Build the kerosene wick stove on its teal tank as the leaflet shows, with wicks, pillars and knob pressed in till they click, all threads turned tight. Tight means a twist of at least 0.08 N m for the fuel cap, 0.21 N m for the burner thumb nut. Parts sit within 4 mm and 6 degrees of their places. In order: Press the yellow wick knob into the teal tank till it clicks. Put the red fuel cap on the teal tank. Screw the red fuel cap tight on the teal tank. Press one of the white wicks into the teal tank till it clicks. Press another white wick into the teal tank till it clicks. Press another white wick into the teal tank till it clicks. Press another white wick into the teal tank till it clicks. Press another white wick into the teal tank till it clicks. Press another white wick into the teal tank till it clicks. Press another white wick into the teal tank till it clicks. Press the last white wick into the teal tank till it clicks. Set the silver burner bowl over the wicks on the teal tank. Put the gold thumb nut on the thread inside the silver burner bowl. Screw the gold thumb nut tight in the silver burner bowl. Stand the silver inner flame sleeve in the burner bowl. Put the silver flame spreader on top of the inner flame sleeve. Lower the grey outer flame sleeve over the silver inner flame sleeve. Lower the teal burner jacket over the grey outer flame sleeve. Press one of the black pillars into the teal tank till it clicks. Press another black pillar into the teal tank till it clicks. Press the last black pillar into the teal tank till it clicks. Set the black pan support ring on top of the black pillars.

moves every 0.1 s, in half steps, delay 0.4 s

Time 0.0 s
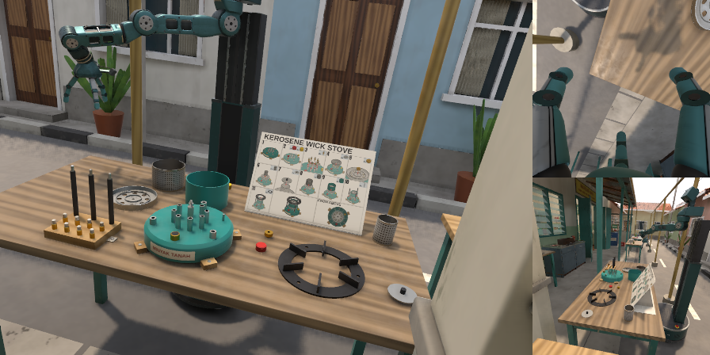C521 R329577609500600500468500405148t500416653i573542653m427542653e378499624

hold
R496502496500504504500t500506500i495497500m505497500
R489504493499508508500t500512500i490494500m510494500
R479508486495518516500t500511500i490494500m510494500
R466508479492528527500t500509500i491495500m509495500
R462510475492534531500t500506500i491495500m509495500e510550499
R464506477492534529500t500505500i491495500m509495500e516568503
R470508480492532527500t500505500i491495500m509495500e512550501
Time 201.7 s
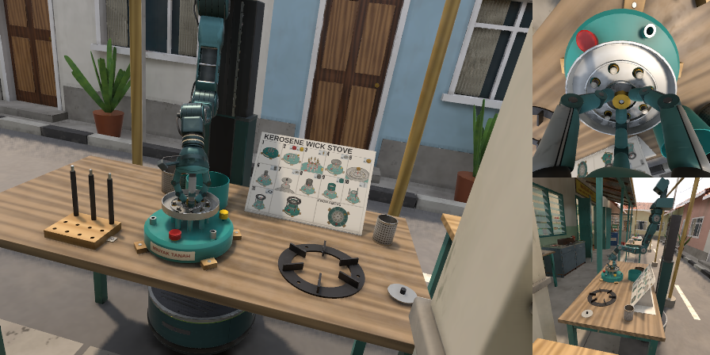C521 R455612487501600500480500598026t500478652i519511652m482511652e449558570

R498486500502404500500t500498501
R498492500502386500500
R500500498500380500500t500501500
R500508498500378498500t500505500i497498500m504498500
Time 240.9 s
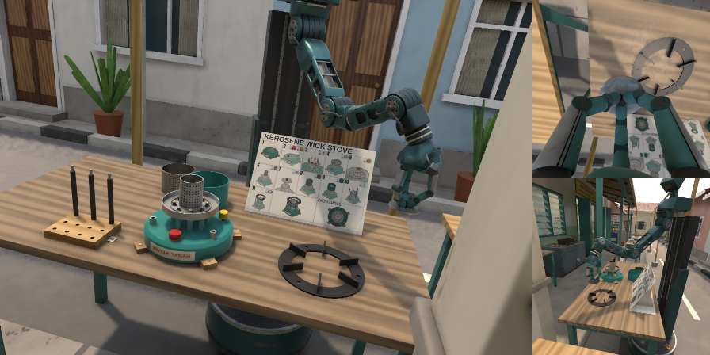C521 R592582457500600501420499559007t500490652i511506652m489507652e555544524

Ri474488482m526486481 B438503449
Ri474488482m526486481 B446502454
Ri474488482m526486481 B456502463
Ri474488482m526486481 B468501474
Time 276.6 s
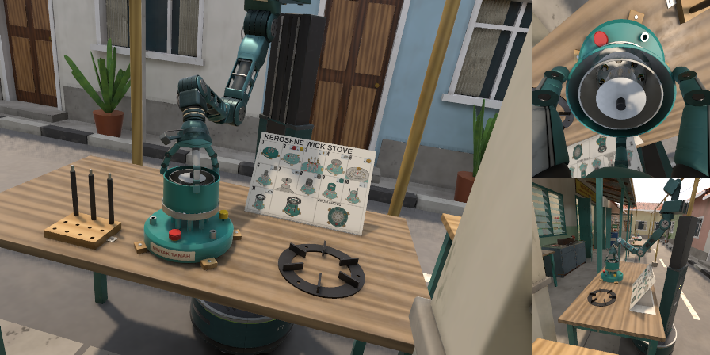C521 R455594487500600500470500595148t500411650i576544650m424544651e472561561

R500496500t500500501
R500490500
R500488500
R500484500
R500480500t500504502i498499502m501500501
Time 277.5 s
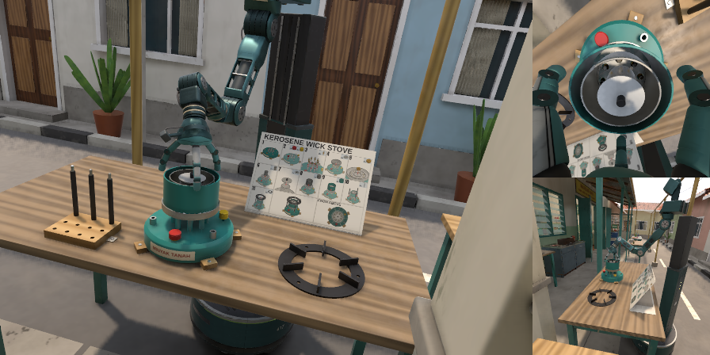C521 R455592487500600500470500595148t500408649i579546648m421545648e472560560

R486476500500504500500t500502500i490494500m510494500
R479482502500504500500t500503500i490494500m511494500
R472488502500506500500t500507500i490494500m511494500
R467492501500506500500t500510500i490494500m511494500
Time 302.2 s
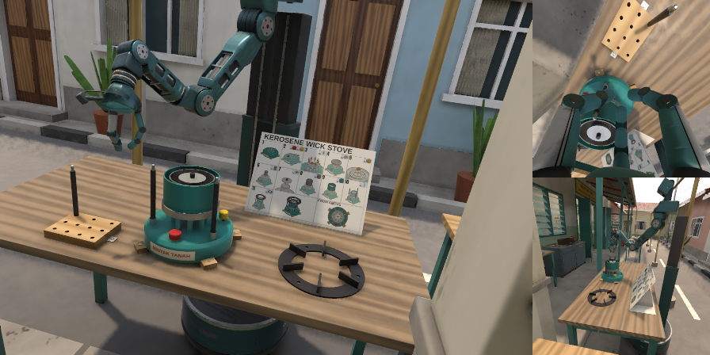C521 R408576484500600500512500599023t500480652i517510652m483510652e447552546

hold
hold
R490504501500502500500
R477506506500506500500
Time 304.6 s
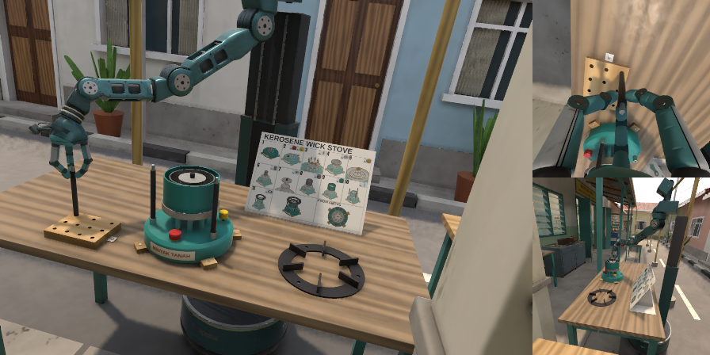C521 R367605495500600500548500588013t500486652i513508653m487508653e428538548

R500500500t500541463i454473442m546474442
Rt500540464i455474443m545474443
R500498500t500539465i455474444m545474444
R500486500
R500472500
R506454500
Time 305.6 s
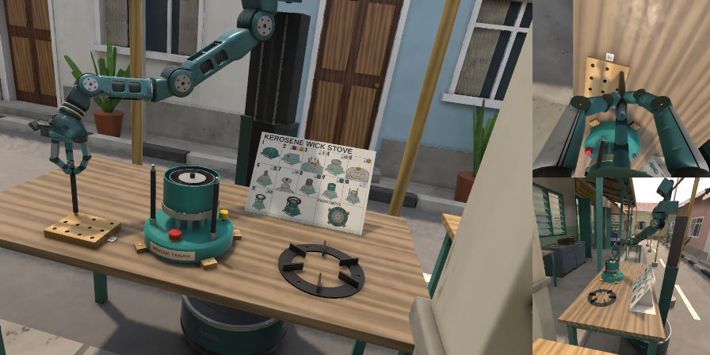C521 R367601495500600500548500588006t500490650i511506651m490506651e429539548

R614480535502490500500
R619482536501488498500
R619482536501488498500
R619484538501486498500
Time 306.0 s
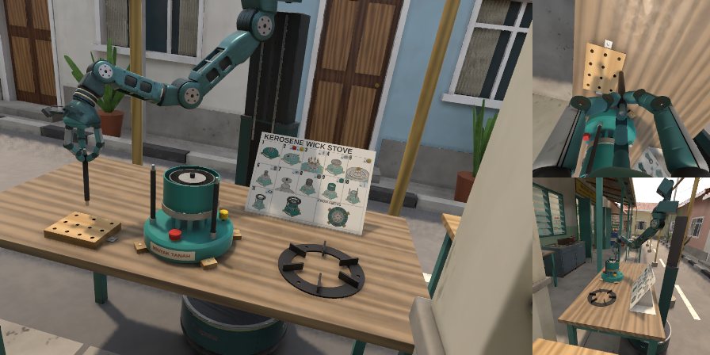C521 R378592499500600500545501589006t500490650i511506651m490506651e436548552

R619484538501484498500
R619484536501482498500
R619484531501480498500
R622484525501478498500
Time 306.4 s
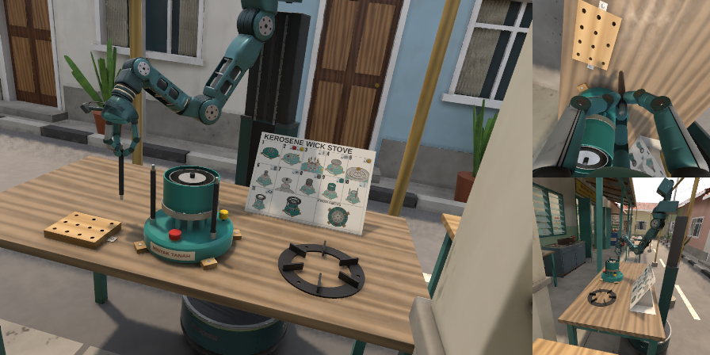C521 R401588506499600500538501592006t500490650i511506651m490506651e450561559

R622484518501474498500
R622482510501468498500
R622482502501464498500
R623484489500460500500
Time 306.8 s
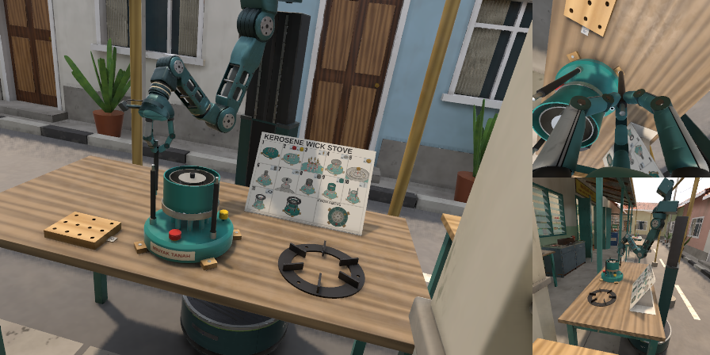C521 R425584513499600500526500597006t500490650i511506651m490506651e463569566

R620486478500458498500
R609486468501458498500
R591486462501464498500
R566490467500474498500
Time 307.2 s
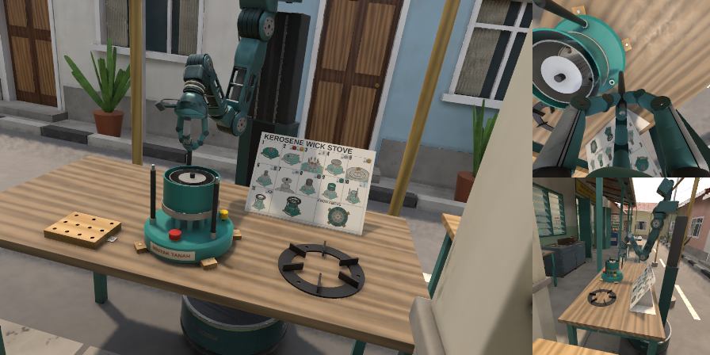C521 R450581515499600500504500600006t500490650i511506651m490506651e473572570

R541494475500484498500
R520498489500492498500
hold
R500500500
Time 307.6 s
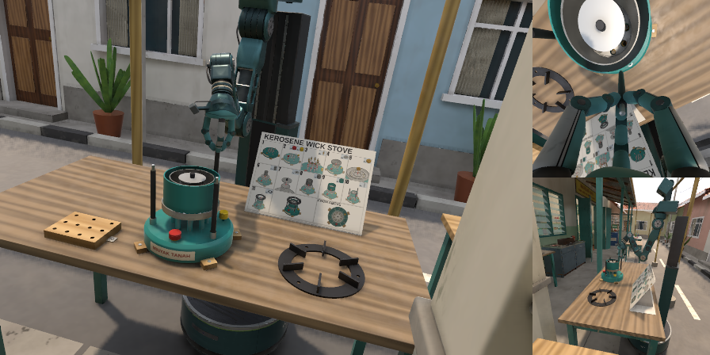C521 R471578509499600500477499597006t500490650i511506651m490506651e479572566

hold
B499500499
B496500489
B491500471
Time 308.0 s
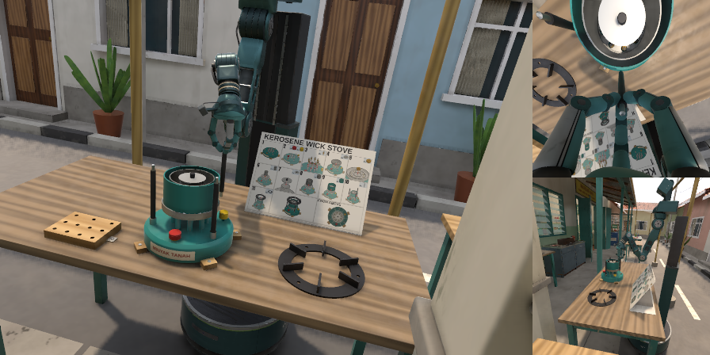C521 R475577507500600500472500596006t500490650i511506651m490506651e480571564

B487501453
R499498504 B484501445
B485501449
Rt500538467 B489500463
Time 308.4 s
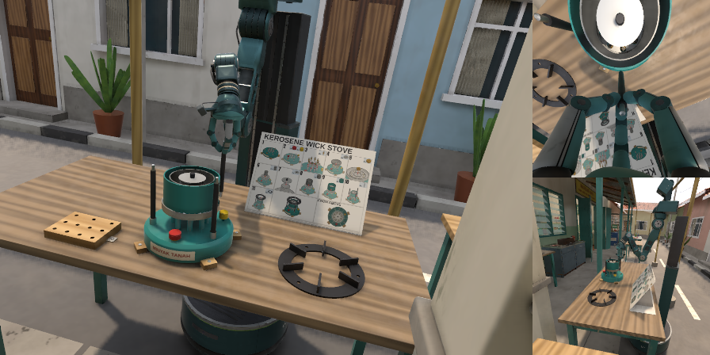C521 R473578507500600500474500597006t500490650i511506651m490506651e480571564

hold
hold
R499502494
hold
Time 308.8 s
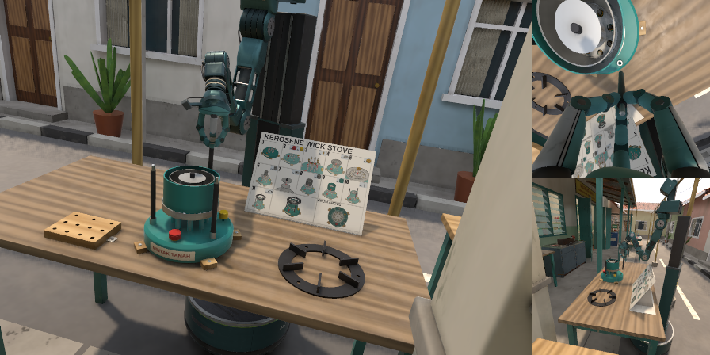C521 R462577518500600500488500599006t500490650i511506651m490506651e477571572

hold
hold
hold
hold
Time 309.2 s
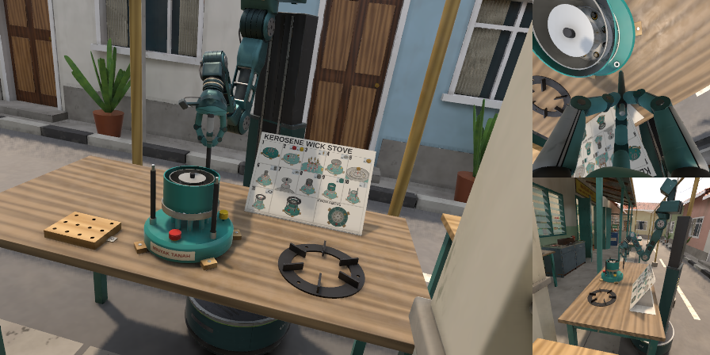C521 R461578517500600500490500599006t500490650i511506651m490506651e477571574

hold
hold
hold
R501502502500496500500
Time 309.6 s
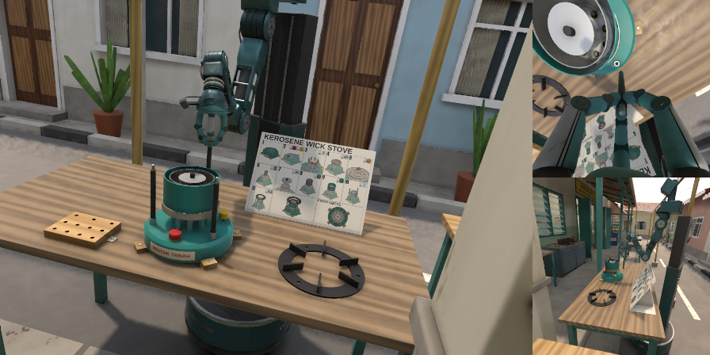C521 R462577518500600500489500599006t500490650i511506651m490506651e477571573

R501504502500490500500
R501508502500480500500
R501512502502470499500
R499514503502466499500
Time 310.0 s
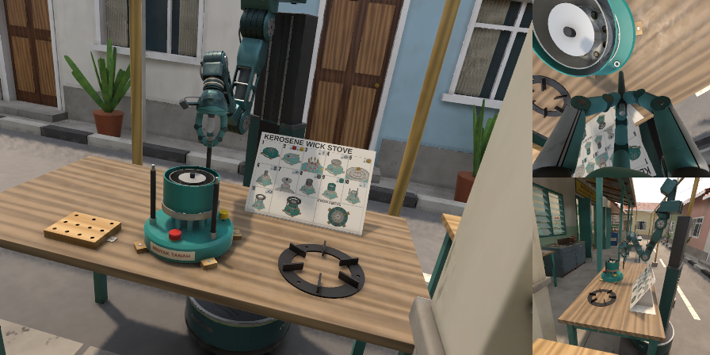C521 R462578518500600500489500599006t500490650i511506651m490506651e477571573

R499512503500468500500
R501514502500480500500
R501518502
hold
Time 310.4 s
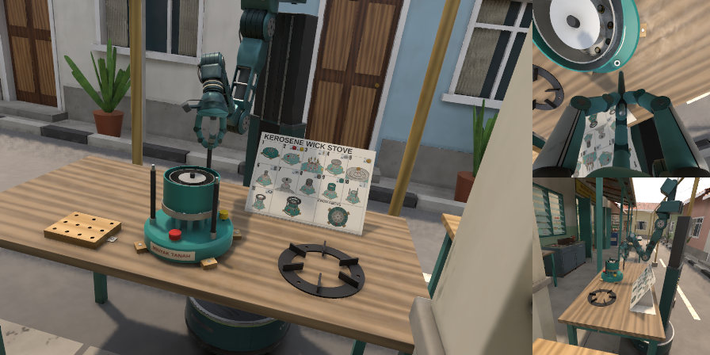C521 R462580518500600501473499596006t500490650i511506651m490506651e476571574

R500504500
hold
hold
hold
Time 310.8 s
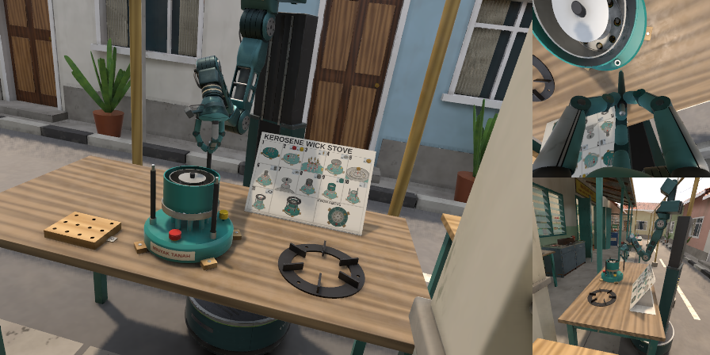C521 R462583519500600501462499592006t500490650i511506651m490506651e476571575

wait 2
R498500495
R497500488
R495500478
R494500472
R495500474
R496500482
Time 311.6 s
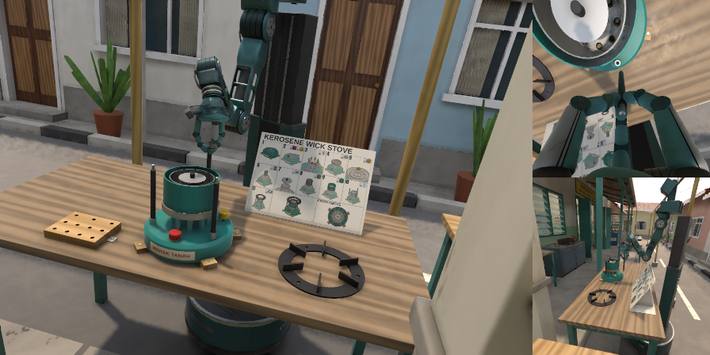C521 R462583518500600501462499593006t500490650i511506651m490506651e476572576

R499506492
R499514498
R500520500
R500522500
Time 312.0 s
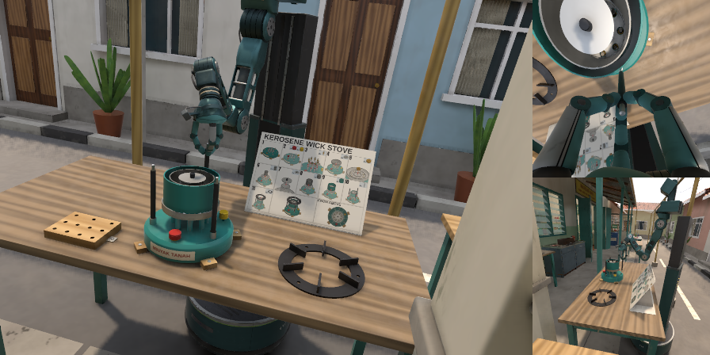C521 R461583513500600501462499593006t500490650i511506651m490506651e475570572

R500522500
R500518500
R501512502
Ri455475443m545475443
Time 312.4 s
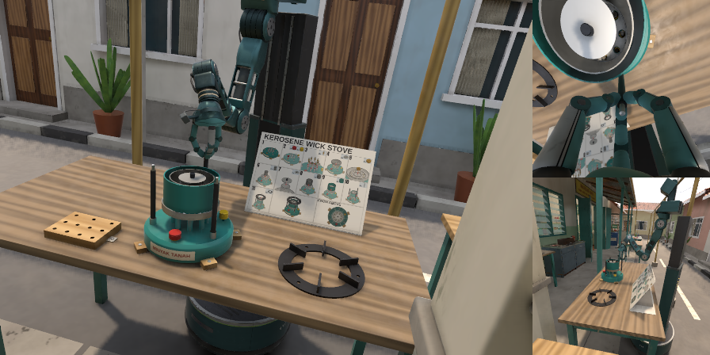C521 R460586512500600501462499593006t500490650i511506651m490506651e476571573

R500500500
hold
R500500500i455475444m545475444
R500510500
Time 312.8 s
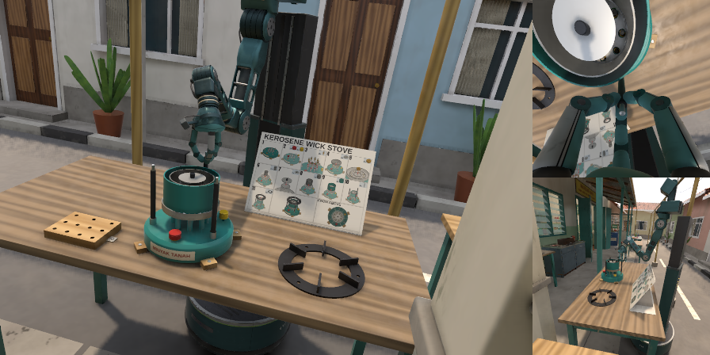C521 R460589512500600501462499593006t500490650i511506651m490506651e477571575

R500520500
R500526500
R500526500
R499532503
R499534503t500539465i455474445m545474445
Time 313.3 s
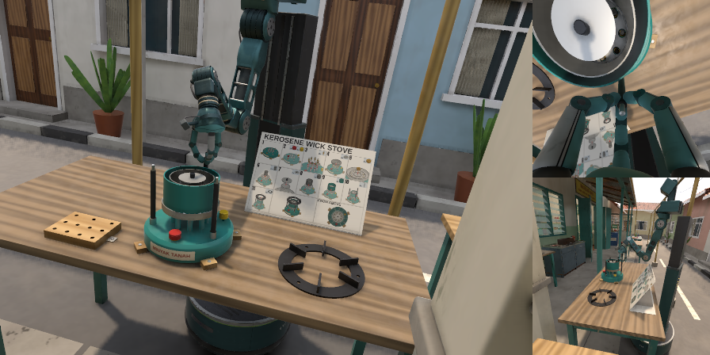C521 R460590512500600501462499593006t500490650i511506651m490506651e477572576

R498534501504500500500
R498534501
hold
hold
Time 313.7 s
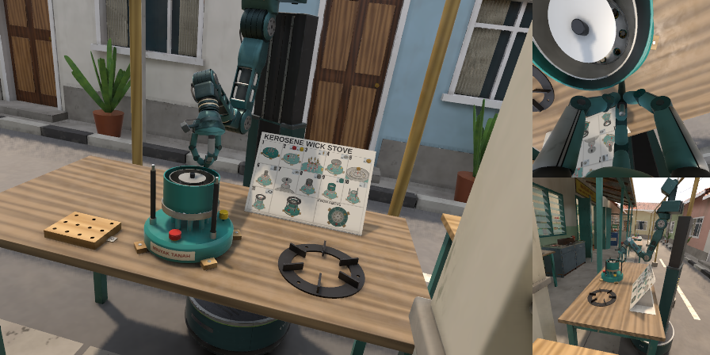C521 R460592512499600499462501593006t500490650i510506650m490506650e478572577

R498518501t500522486i471484478m528484478
R498504501t500501500i499500500m501500500
R498502501t500499500i500500501m500500501
R498502501t500499500i501500500m500500499
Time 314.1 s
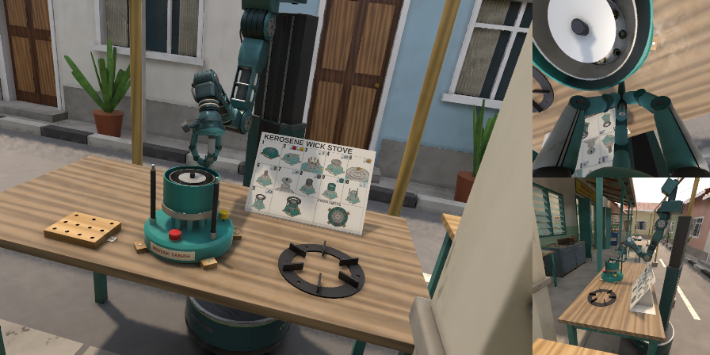C521 R460592512499600499462500593006t500490649i510506650m490506650e478572577

Rm501499499
Rt500500499
hold
Rt500501499i499499499m502499499
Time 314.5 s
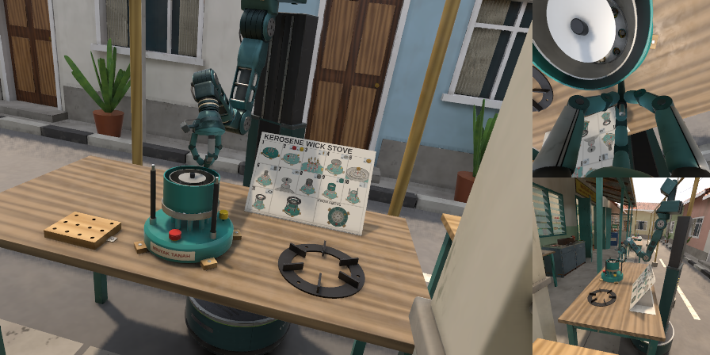C521 R460592512499600501462499593011t500488650i512507652m487507652e477572576

R500500500
R500488500t500502499m503499499
R500472500t500499499i501501499m500500499
R500450500t500490501i509505500m492504500
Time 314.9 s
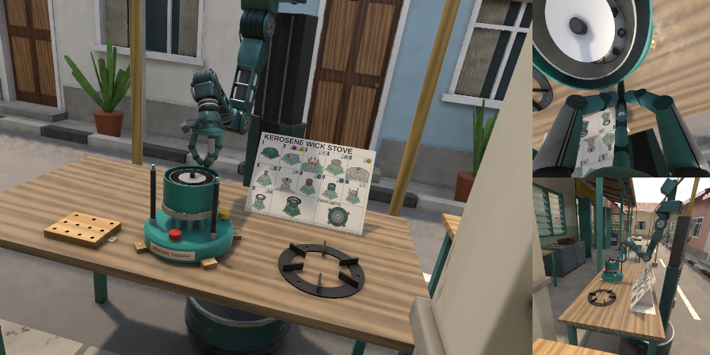C521 R460592512499600501462499593012t500486650i512507651m487507651e477572577

R498436496t500480501i517510500m484509500
R496434482500502500500t500478502i519511501m481511501
R494442463t500480502i518510502m482511502
R499466444500502500500t500483501i516509501m483510501
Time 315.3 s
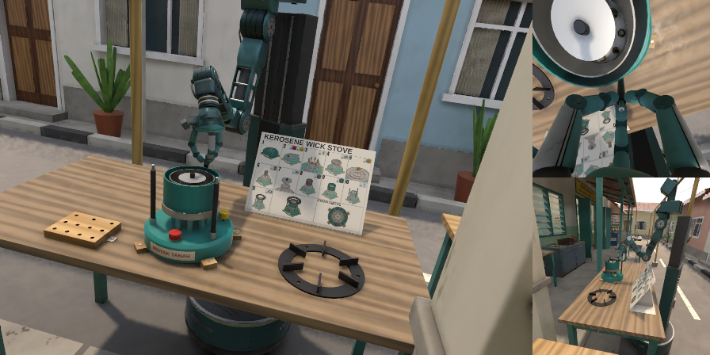C521 R460588512499600501462499593013t500486650i513508650m487508651e477572575

R509488432t500483501i516509501m484509501
R540502447500494500500t500483500i516509500m484509500
R567504470500488500500t500482500i516509500m484509500
R566504490497488499500t500482500i516509500m484509500
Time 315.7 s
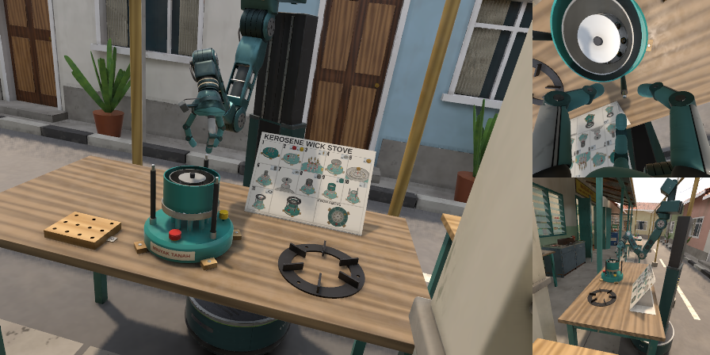C521 R460576507499600501463499593062t500460652i534520652m466519652e473568565

R546502499497492499500t500482500i516509500m484509500
R521502504t500484500i515509500m485509500
R507502501500498500500m490506499
hold
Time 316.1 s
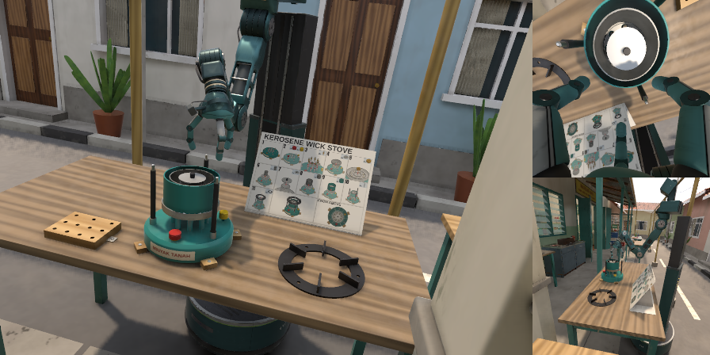C521 R469576498499600501459499591107t500437653i553531653m447531653e474565558

hold
hold
B500500502
B500500511
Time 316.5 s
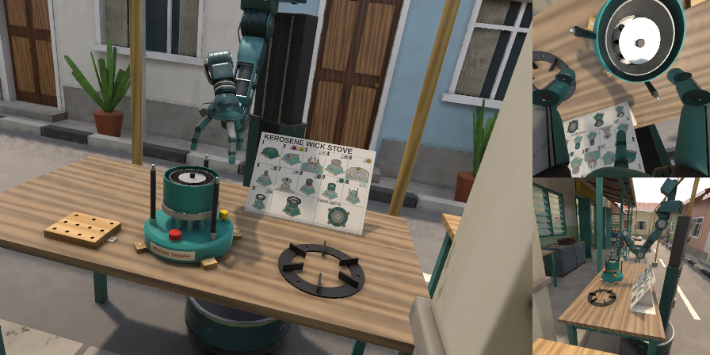C521 R473576498499600500456500590146t500418653i571541653m430541653e477565559

B500500529
B500500546
R504500498 B500500555
B500500551
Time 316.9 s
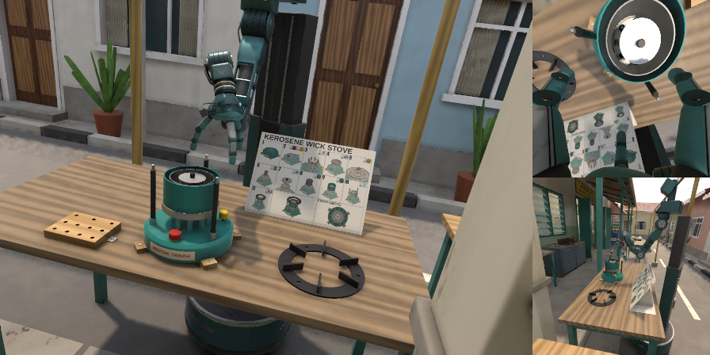C521 R473576498499600500456500590147t500418653i571541653m429541652e477565559

B500500537
hold
R494500501
hold
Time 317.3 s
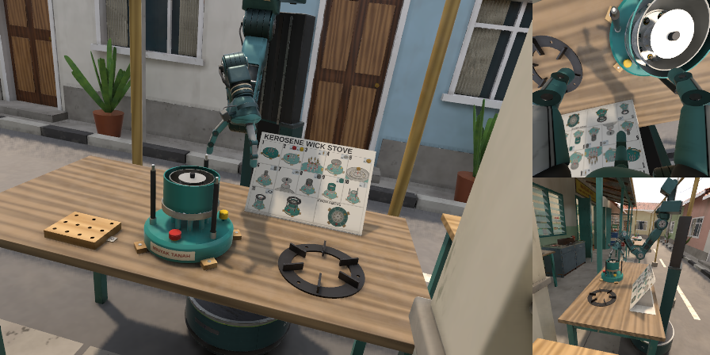C521 R488576496499600500445500583147t500418653i571541653m429541652e483565557

hold
hold
hold
hold
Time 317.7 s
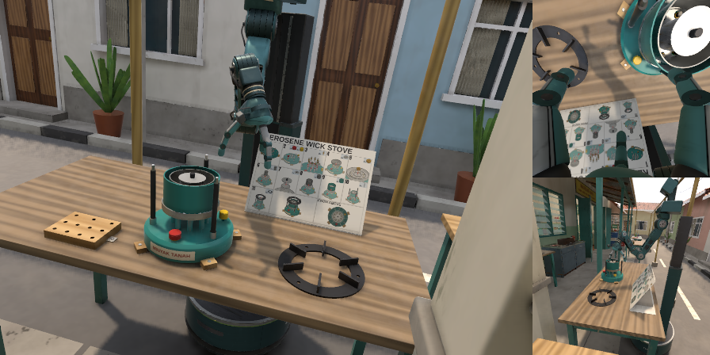C521 R493576495499600500441499581147t500418653i571541653m429541652e487565556

hold
R500500500
R507508494500498500500
R517516487500496500500
